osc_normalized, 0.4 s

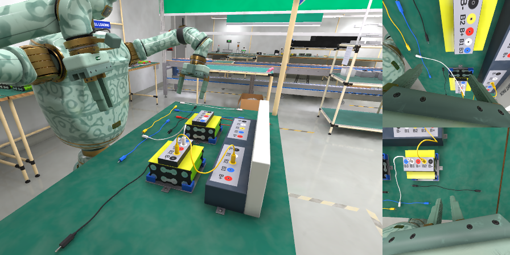R 396 -308 275, 22 6 -97, 24 -97 0, 20. L 475 104 211, -12 -34 -93, 95 -32 -1, 110. Base. Camera 752 -695 431, -29 86 -41, 95 32 1

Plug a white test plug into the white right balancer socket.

[-0.144, -0.207, -0.137, -0.019, 0.067, -0.049, 0.64, 0.000, 0.000, 0.000, 0.000, 0.000, 0.000, -1.00, 0.000, 0.000, 0.000]
